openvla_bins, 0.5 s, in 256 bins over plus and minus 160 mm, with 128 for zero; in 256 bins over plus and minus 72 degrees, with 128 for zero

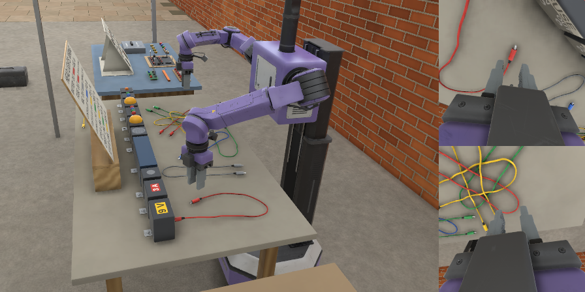R -160 -289 1835, -5 88 47, -31 -46 83, 30. L -74 116 1231, -5 88 47, -73 -36 59, 30. Base. Camera 1569, 5 -88 -47

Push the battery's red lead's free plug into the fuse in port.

128 128 128 128 128 128 81 127 166 151 127 139 134 81 128 128 128
